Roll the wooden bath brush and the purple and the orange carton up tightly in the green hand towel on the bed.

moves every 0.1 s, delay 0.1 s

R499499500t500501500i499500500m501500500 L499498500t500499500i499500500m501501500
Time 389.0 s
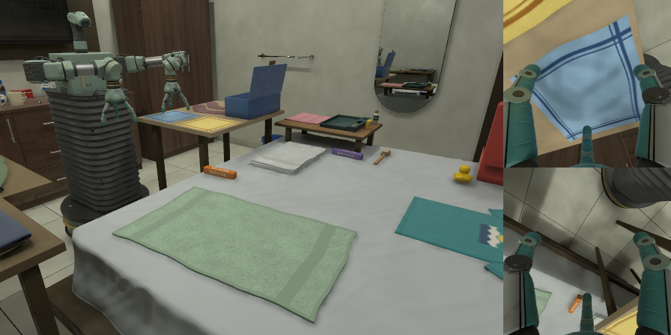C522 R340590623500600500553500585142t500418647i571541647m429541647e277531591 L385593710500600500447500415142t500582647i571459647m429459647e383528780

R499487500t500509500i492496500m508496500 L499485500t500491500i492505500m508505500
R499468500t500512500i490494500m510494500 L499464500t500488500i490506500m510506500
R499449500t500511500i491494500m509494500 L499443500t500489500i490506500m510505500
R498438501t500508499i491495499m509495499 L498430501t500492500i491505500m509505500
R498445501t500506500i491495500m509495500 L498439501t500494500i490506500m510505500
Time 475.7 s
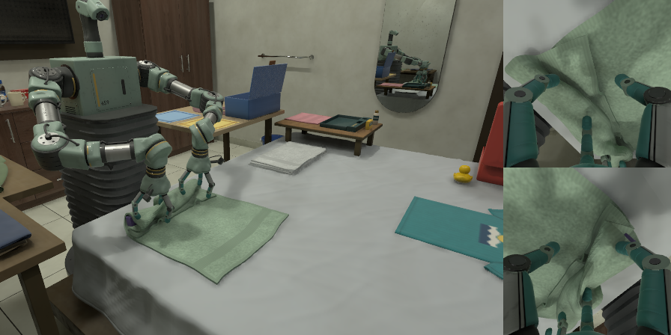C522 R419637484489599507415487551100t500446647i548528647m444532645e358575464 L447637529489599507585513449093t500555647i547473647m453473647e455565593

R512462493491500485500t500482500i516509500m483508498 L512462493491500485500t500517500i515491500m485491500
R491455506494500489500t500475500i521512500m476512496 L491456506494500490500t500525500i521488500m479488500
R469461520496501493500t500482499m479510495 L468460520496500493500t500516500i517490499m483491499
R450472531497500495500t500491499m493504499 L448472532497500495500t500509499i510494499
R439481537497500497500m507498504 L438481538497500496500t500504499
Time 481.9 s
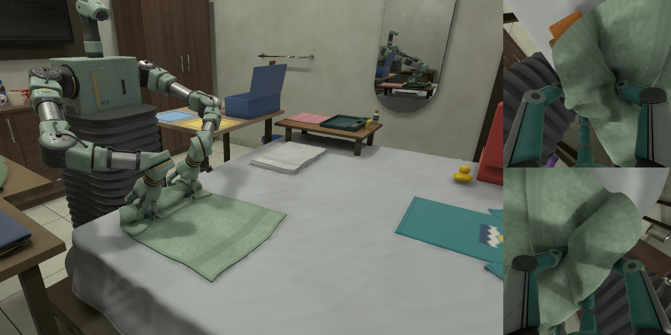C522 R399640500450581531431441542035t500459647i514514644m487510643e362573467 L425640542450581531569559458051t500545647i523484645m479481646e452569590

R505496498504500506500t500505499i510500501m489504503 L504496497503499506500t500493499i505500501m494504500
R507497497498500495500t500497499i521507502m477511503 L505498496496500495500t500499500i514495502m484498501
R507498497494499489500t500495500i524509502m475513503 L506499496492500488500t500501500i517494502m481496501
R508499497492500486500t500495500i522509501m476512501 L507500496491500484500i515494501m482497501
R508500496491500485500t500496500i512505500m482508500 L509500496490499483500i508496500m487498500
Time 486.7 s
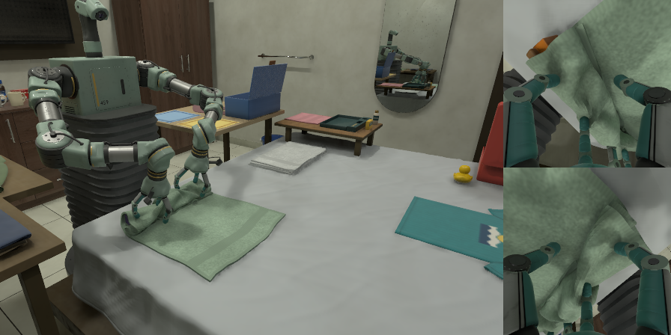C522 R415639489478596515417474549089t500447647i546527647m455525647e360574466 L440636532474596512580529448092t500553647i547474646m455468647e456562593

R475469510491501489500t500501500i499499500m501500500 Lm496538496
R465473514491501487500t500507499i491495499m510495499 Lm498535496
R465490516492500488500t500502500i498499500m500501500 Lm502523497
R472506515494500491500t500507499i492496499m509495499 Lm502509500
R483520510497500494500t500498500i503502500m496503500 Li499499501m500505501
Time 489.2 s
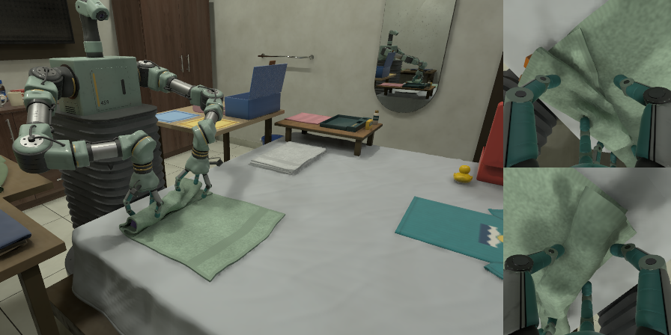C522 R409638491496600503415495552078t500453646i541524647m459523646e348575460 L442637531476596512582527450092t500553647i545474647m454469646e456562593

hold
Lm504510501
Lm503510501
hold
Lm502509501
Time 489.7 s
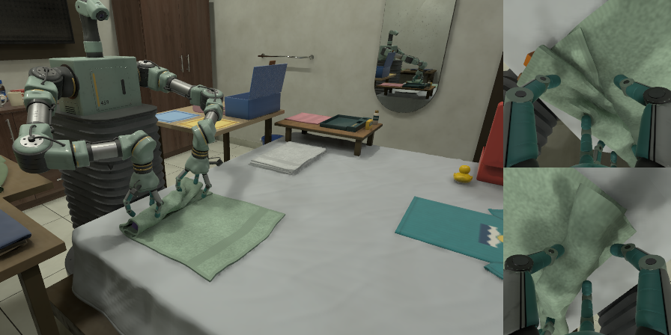C522 R409638491496600503415495552078t500453646i541524647m460523647e348575460 L442637531476596512582527450089t500553647i545474647m456473646e456562592

R500496501t500496500i502502500m497502500 L499502503501500497500
R498486502 L499491503500500495500m501509501
R497474503499500500500t500495500i504503500m495503500 L498479504499500493500t500505500i505497500m496506501
R494466504t500488500i511506500m489507500 L496468505497500490500t500514500i513493500m486500501e509482510
R491464505498500498500t500483500i516509500m484509500 L489463508495500488500t500514500i513493500m483493501e510482513
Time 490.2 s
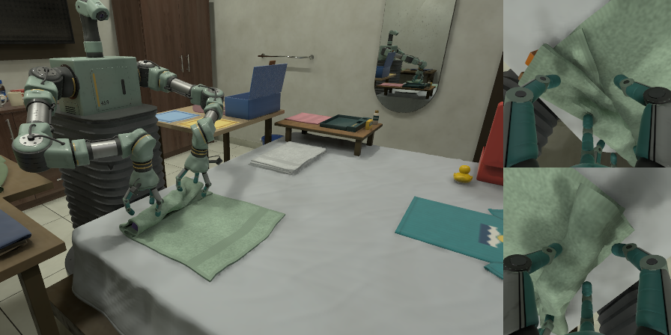C522 R409636491496600503415495552084t500449646i543525647m457525647e348573459 L442635532478597511583524450089t500554647i546473647m456478647e456560593

R488468506497500495500 L477466514492500485500m488489500
R486473507495500492500t500492500 L465472521490500483500m496491499
R484478508494500490500 L457478526488500481500
R485482508494500490500 L458482526489500482500m500497499
R488487506496500492500 L468488520492500487500
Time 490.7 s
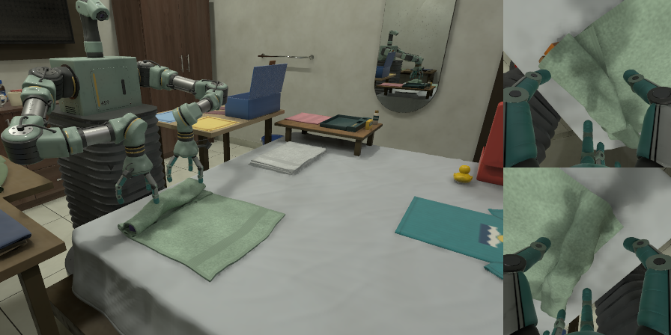C522 R405625493502600499414503552119t500432647i559534647m442533647e345566455 L434624536497600502586503448119t500568647i559466647m441467647e460555600

hold
R497497502499500498500
hold
R500499501
hold
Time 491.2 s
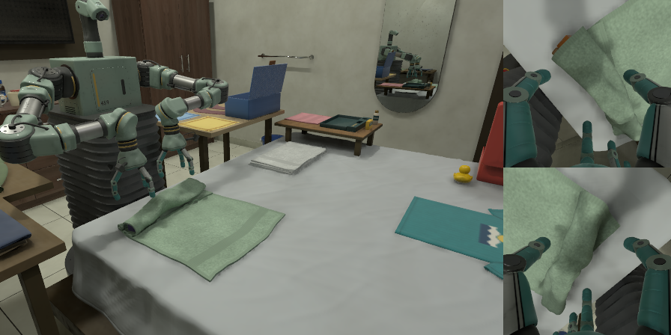C522 R402622494509599495415510552120t500432647i559534647m441534647e342565454 L427621541509599495585490449120t500568647i559466647m441466647e461553601

hold
hold
hold
hold
hold
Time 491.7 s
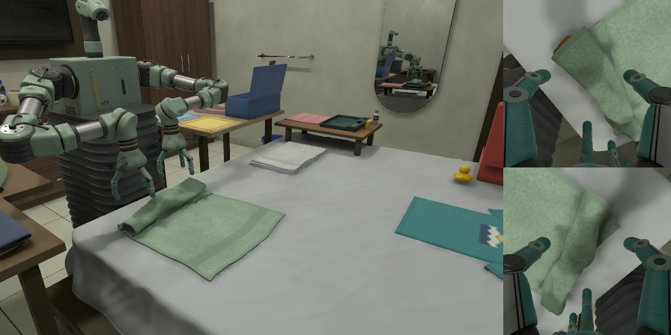C522 R402622494509599495415510551120t500432647i559534647m441534647e342565454 L427621541509599495585490449120t500568647i559466647m441466647e461553601

hold
hold
hold
hold
hold
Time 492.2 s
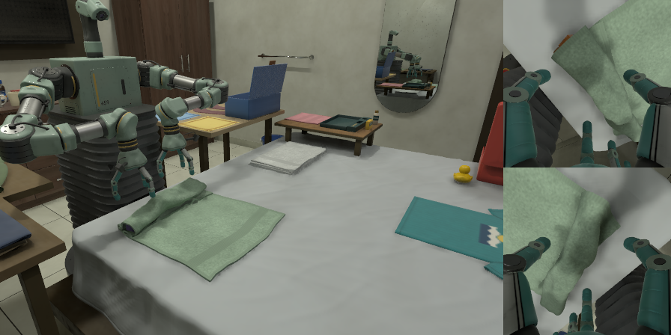C522 R403622494509599495415510551120t500432647i559534647m441534647e342565454 L427621541509599495585490449120t500568647i559466647m441466647e461553601

hold
hold
hold
hold
hold
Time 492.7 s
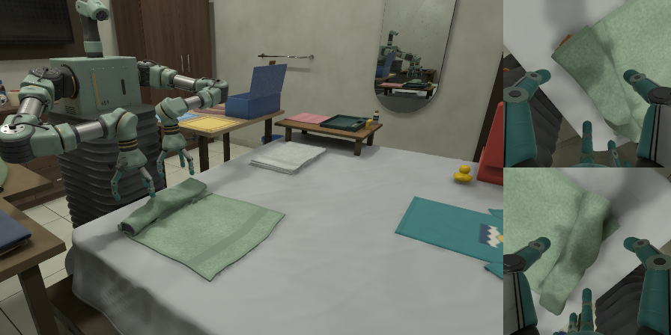C522 R403622494509599495415510551120t500432647i559534647m441534647e342565454 L427621541509599495585490449120t500568647i559466647m441466647e461553601

hold
hold
hold
hold
hold
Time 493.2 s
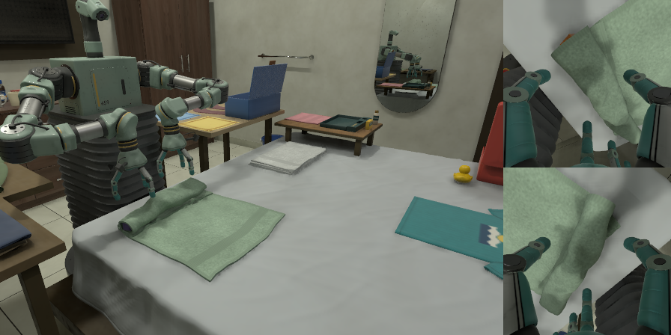C522 R403622494509599495415510551120t500432647i559534647m441534647e342565454 L427621541509599495585490449120t500568647i559466647m441466647e461553601

hold
hold
hold
hold
hold
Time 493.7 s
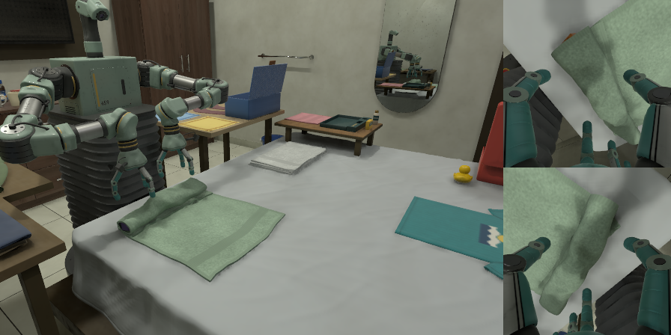C522 R403622494509599495415510551120t500432647i559534647m441534647e342565454 L427621541509599495585490449120t500568647i559466647m441466647e461553601

hold
hold
R499513504500500501500t500493500i506503500m494504500e501514505 L498513497500500501500t500509500i508495500m493496500
R499527506501500502500t500492500i507504500m493504500 L496527493501500502500t500514500i512493500m488493500
R499539508501500503500t500494500 L495540492
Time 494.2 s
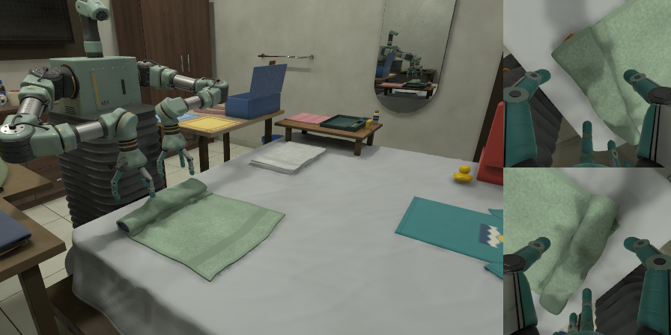C522 R403622494509599495415510551122t500431647i560535647m440534647e342566454 L427622541509599495585490449124t500570647i561465647m439465647e461553601

R500543506501500503500i502501500 L496543492501500502500
R500542504 L498542495
R501540503 L499540497
R501538501 L500538499
R501535501t500506500i496498500m504498500 L501536500t500495500i496502500m504502500
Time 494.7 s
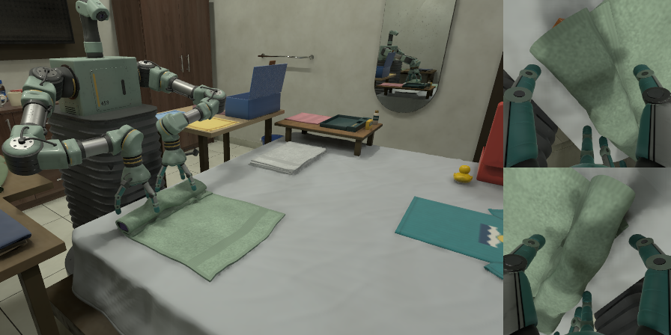C522 R403638496506600496414507551135t500424647i566538647m434538647e341576458 L425637538506600496586493449142t500582647i571459647m429459647e457564599

R501526500499500499500t500514500i490494500m511494500 L503526501499500499500t500488500i490506500m511506500
R500515499499500498500i490494500m511494500 L504515503499500498500t500489500i490505500
R500505499498500497500i490494500m510493500 L505505504498500497500t500491499i491505499m509505499
R500501498498500496500t500503500i490494500m511493500 L506501504498500497500t500494499i491506499m509505499
R499500498497500496500t500503500i489494500m512492501 L506500504498500496500t500495500i490507500m509505500
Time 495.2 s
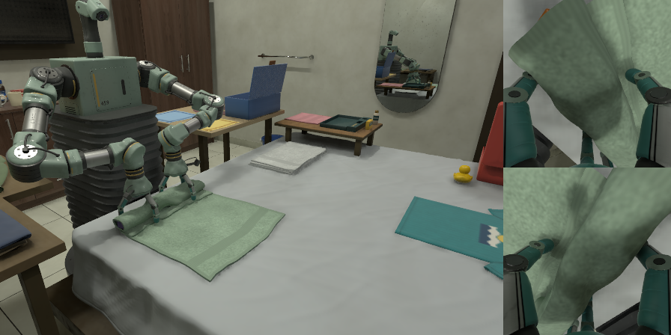C522 R403647496507600496414508551113t500438647i556532647m442534646e340582461 L426647538507600496585492449124t500569647i562463646m440465647e456570599

R499500498497501496500t500504500i489494500m512492501 L507500503497500496500t500495500i489508501m510506500
R499499498497501496500t500507500i489494500m502498501 L507499503t500494500i488508501m511506500
R500499497497501496500t500507500i489494500 L507499504497500497500t500493500i488508501m510506500
R500499497497500497500t500507500i490494500 L507499504497501496500t500492500i489508500m510506500
R500500497497500497500t500507500i490494500m501499501 L507499504t500492500i490507500m511506500
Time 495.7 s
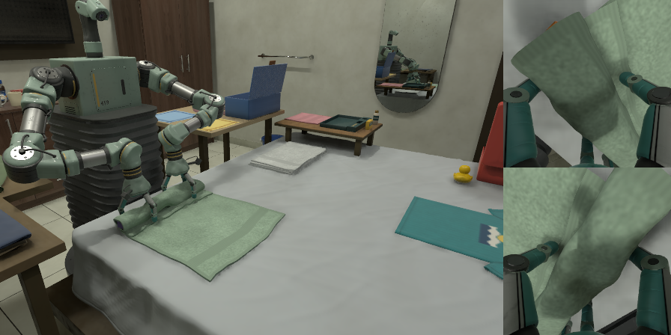C522 R403647495512599494415513551096t500445647i543525647m446532646e337583461 L429646539512599494585487449099t500560646i549470646m453473647e456569601

Rt500507500i490494500 L505500503498501497500t500492500i490507500m510506500
R500500499t500506500i490494500m501498501 Lt500493500i490507500m510506500
Rt500511500i489493500m501498501 L502500501499500499500t500493500i490507500m511506500
Rt500511500i489493500 Lt500489500i490507500m511506500
Rt500512500i494496499m501498500 Lt500488500i490506500m511506499
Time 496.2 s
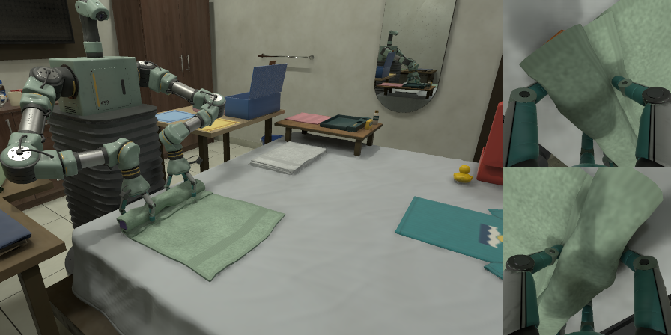C522 R403646494515599492416516551083t500456647i533519647m443534646e336583460 L430646540515599492584483449074t500549647i538478646m462479647e457569602

Rt500512500i493496499m501499501 Lt500488500i490506500m500499499
Rt500503499i493496498m507495501 Lt500488500i491505500
Rt500505498i488493496m514491501 Lt500489500i496503500
Rt500507497i484490494m519488501 Lt500498499i498502499m502502500
Lt500495498i493506498m509506499
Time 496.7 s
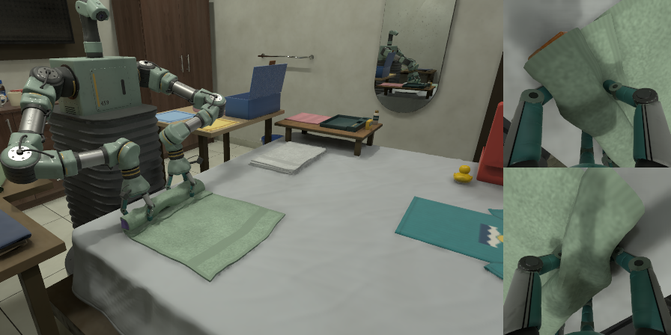C522 R403646494515599492416516551070t500467646i527516647m444533646e336583460 L431646540515598491584483449058t500535648i530481647m465479646e457569603

Rt500508498 Lt500491497i488509496m514509497
Rt500509498 Lt500489497i486510496m515509497
Ri492491497m512494500
Lt500489497i490508496
Ri492490497 Lt500488497i491508496
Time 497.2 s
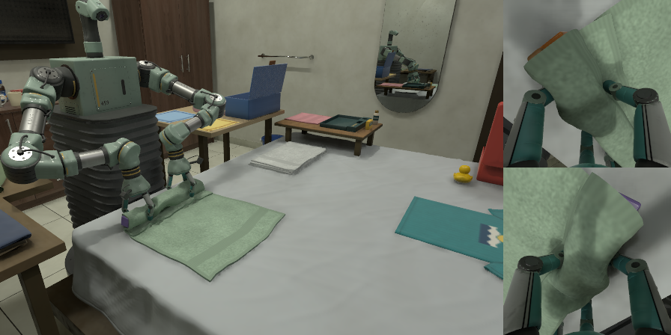C522 R403646495515599493416517551059t500468646i519516645m451527647e336583460 L431646540515598491584483449049t500535647i524483646m472483646e457569603

Rt500510497
Ri492490496m512494499
hold
Rt500508498i494492497m513494499 Lm508506497
hold
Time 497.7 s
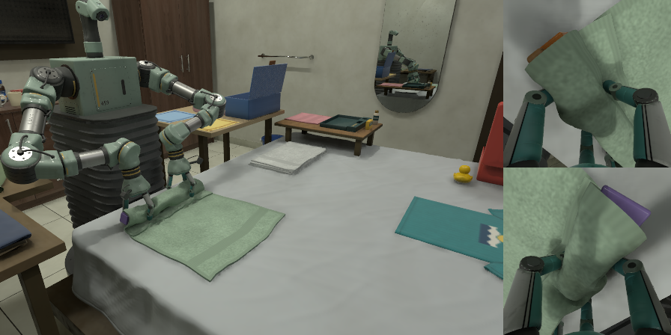C522 R403647495515599493416517551053t500471646i515513644m452526646e336584461 L431646540515598491584483449048t500535647i522483646m473483646e457569603

Rt500508498
Rt500509498i495493498
Rm511494500
hold
Rt500509497i495492497m512494499
